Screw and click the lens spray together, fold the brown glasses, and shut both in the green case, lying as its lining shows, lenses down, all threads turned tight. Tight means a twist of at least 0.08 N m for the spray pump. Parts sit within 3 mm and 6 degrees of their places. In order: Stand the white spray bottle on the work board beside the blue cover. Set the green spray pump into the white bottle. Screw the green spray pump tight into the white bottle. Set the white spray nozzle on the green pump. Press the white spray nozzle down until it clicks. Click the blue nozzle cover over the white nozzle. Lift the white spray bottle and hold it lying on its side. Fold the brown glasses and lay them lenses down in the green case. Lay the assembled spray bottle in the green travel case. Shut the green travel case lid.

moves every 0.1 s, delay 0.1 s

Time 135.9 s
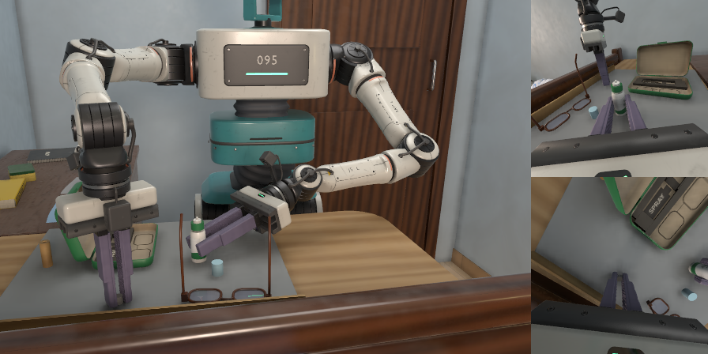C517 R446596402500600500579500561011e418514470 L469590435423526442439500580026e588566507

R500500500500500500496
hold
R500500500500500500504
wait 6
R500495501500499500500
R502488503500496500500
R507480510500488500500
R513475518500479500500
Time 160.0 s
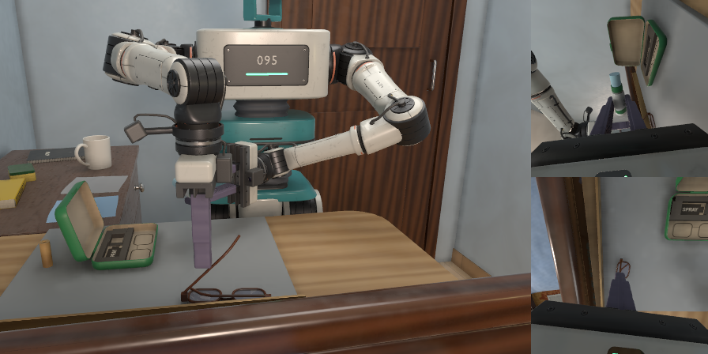C517 R480584403500600500497500600000e440511467 L465569450439500421499600500026e575542489

R517518500
R513517500
R508515500
R504511499
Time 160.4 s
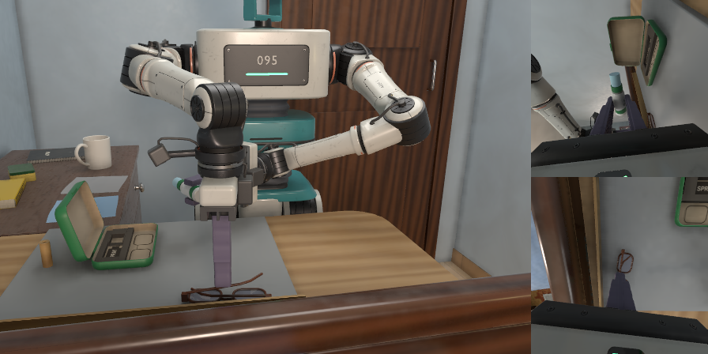C517 R486591403500600500497500600000e447516467 L465569450439500421499600500026e575542489

R502508500
R501504500
R500502500
hold
hold
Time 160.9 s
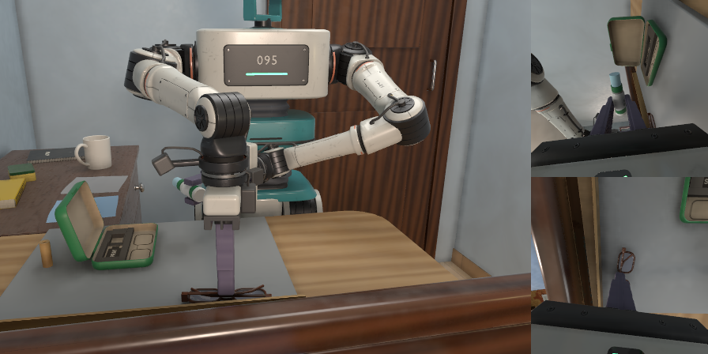C517 R486593403500600499497501600000e447517467 L465569450439500421500600500026e575542489

hold
R500500500
R500498500
R501496500
R501495501501500499516 L500500500
hold
R500499500500500500500
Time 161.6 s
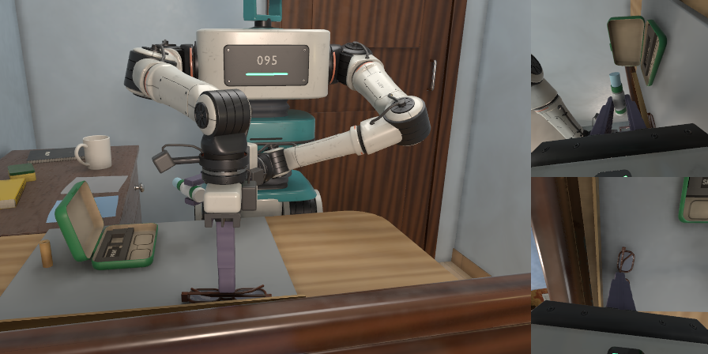C517 R487592404500600500497500600000e447517467 L465569450439500421499600500026e575542489

hold
hold
hold
hold
R500503500
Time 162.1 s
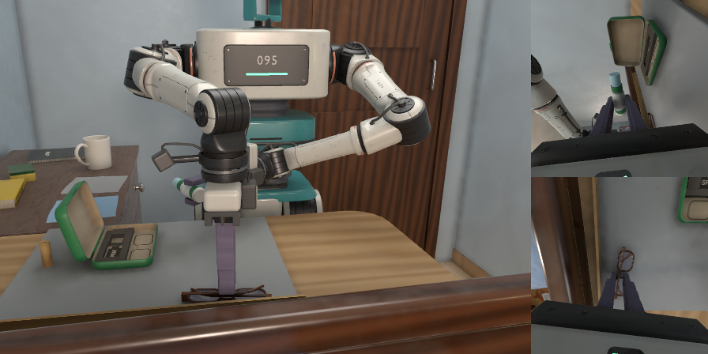C517 R487592404500600500497500600016e447517467 L465569450439500421500600500026e575542489

R500507500
R500509500
R500507500
R500504500
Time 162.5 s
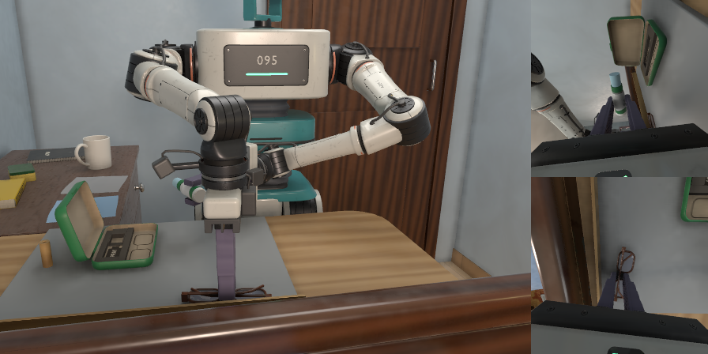C517 R487595404500600500497500600016e448518467 L465569450439500421500600500026e575542489

hold
hold
R500500500500500500484
hold
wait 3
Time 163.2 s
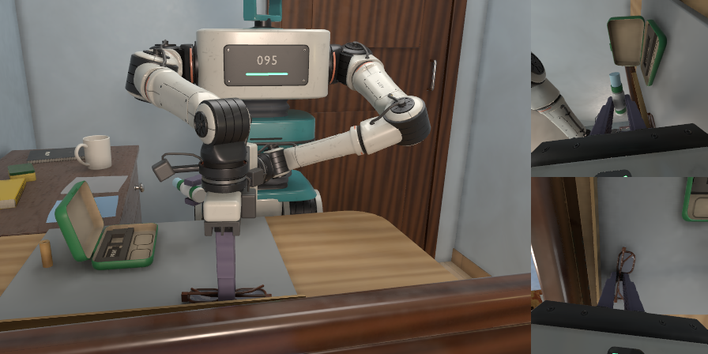C517 R487595404500600500497500600010e448518467 L465569450439500421500600500026e575542489

hold
hold
hold
R499495501500501500500
R497489503500503500500
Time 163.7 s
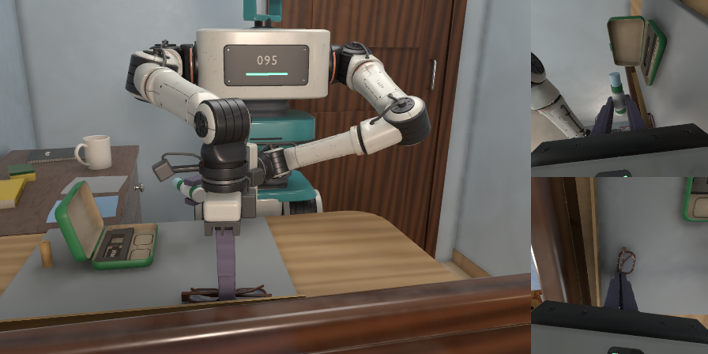C517 R487594404500600500498500600003e447518467 L465569450439500421499600500026e575542489

R489484509500509501500e475481500
R480483518500517501500
R470487528500526501500
R464492534500531501500
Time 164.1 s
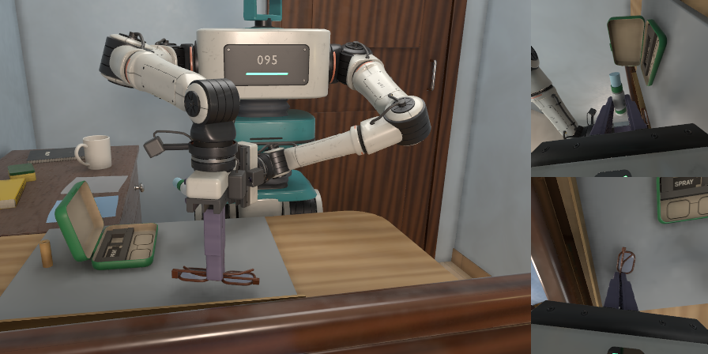C517 R478588411498600499523501597003e430509468 L465569450439500421499600500026e575542489

R461495537500534502500
R460496539500535502500
R459495539499536502500
R459495538499536502500
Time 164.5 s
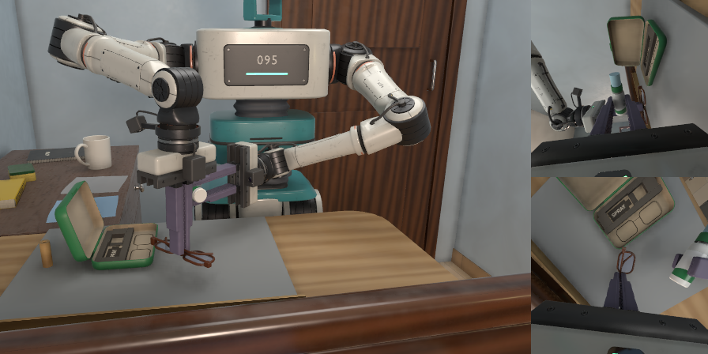C517 R461586428496600498569504572003e407502475 L465570450439500421499600500026e575542489

R459495537499536502500e460487526
R460496537498535502500e462491528
R466498531498529502500e470496524
R474501523499522502500e479499518
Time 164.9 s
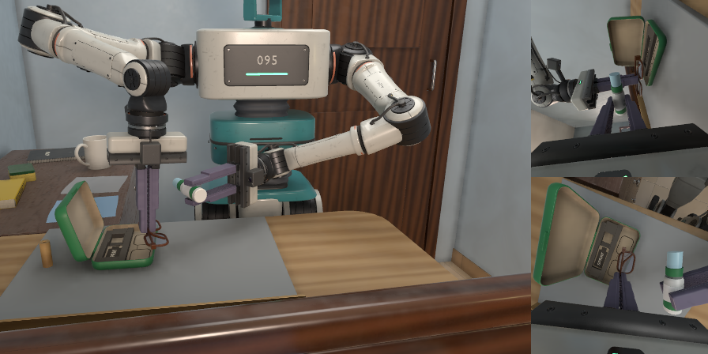C517 R444584444493600497595508530003e390498487 L465569450439500421500600500026e575542489

R485504513500513501500e488503510
R494507505500506501500
R499507501
R500505500
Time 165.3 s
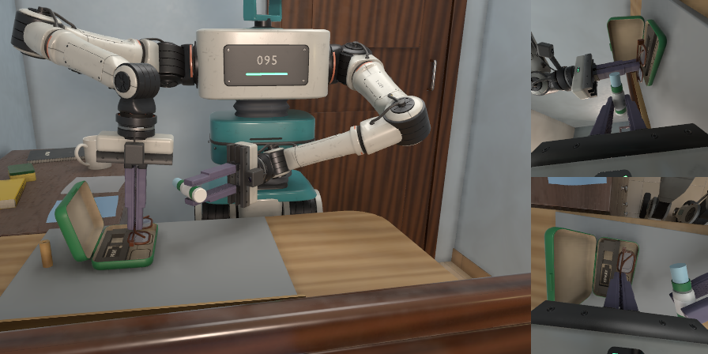C517 R440587447491600498598509517003e386499490 L465569450439500421500600500026e575542489

hold
hold
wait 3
R500501500
R500504501501501499500
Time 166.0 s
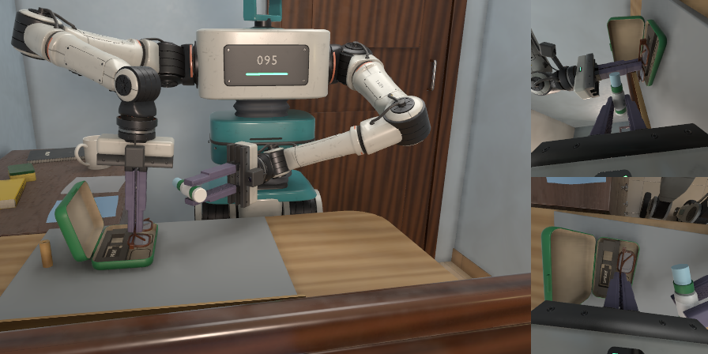C517 R440587447491600498598509517003e386500489 L465569450439500421500600500026e575542489

R499509501
R499513500
R500513500
R500510500
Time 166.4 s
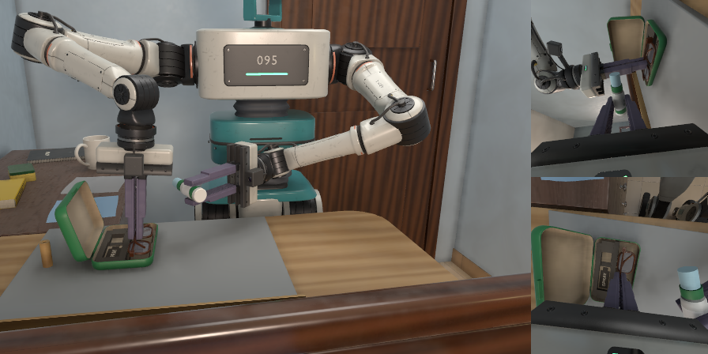C517 R440592447492600499598508517003e387502489 L465569450439500421500600500026e575542489

R500505500
R500502500500500500510
R500501500500500500508
hold
